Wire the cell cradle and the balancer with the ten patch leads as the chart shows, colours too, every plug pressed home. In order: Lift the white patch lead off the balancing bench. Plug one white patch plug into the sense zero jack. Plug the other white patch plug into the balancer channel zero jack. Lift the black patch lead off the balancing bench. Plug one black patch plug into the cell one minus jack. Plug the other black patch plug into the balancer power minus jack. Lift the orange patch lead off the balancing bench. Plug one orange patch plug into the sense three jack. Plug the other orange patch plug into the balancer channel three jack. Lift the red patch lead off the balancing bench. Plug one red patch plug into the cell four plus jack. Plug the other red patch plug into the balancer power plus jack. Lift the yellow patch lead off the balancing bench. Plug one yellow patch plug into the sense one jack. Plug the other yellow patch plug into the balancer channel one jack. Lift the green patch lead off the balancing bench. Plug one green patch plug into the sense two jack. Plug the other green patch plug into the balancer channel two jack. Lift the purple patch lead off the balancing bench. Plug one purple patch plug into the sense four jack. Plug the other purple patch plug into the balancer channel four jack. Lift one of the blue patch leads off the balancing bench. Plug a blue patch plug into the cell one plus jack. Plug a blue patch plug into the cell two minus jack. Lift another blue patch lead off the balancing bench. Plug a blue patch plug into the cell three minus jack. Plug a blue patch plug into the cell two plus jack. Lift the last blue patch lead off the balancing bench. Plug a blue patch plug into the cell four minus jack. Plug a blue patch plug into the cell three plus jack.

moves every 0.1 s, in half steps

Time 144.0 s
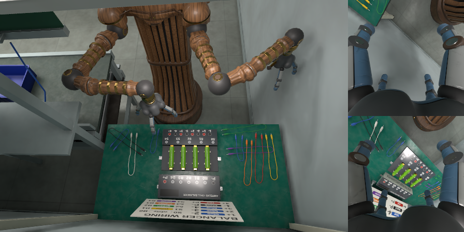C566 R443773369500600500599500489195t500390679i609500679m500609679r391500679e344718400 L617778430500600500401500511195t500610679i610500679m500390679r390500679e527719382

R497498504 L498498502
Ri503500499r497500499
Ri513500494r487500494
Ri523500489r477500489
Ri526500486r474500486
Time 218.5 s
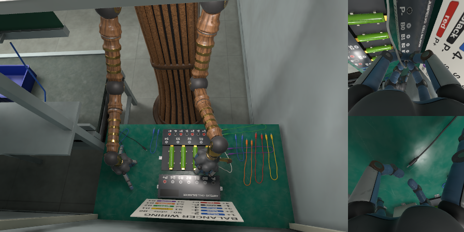C566 R381851310500600500595500530021t500480663i646500657m500520663r360500663e383763413 L502805294471593479563502423006t500513676i511503676m498487675r486499676e504764409

L522512453523518483500
L522516455521518483500
L520530461519516485500t500488493i482497488m502517489r519501488
L516546467515514487500
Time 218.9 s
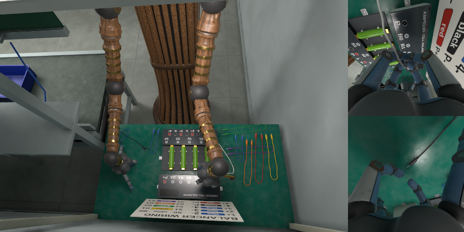C566 R381852310500600500595500530021t500480663i646500657m500520663r360500663e383763414 L506811284481598500552510415006t500513676i511503676m499487675r486499676e504751388

L511560481508508492500
L504568496502502496500
L500564504e504492492
L500548504
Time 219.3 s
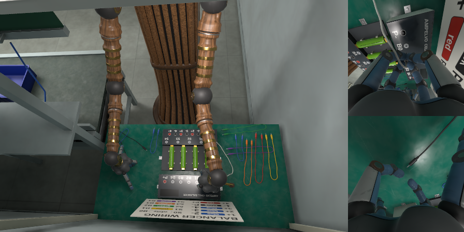C566 R381851310500600500595500530021t500480663i646500657m500520663r360500663e383763414 L508825281485599506549512414006t500513676i512503676m500487675r486499676e507746382

L498526504
L500508504498500500500
hold
hold
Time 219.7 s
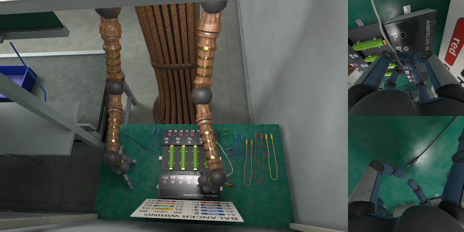C566 R381851310500600500595500530021t500480663i646500657m500520663r360500663e383763414 L508828281485599505549512414006t500513676i512503676m500487675r486499676e507747382

hold
hold
L500504504498500496500
L498508504496500492500
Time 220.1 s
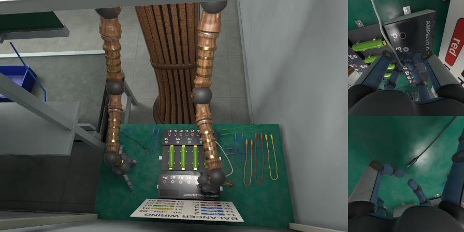C566 R381851310500600500595500530021t500480663i646500657m500520663r360500663e383763414 L508829282487599503549510414006t500513676i512503676m500487675r486499676e507747383

L498510504495500490500
L500510502496500492500
L500506502498500496500
L500500502
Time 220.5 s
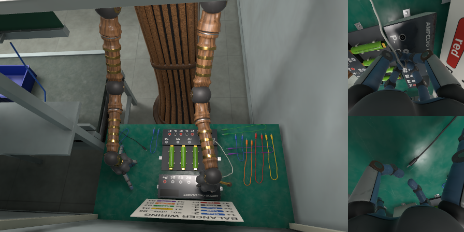C566 R381851310500600500595500530021t500480663i646500657m500520663r360500663e383763414 L508831281491600501550506413006t500513676i512503676m500487675r486499676e506749385

hold
hold
L502504504
L502510504
L502508504
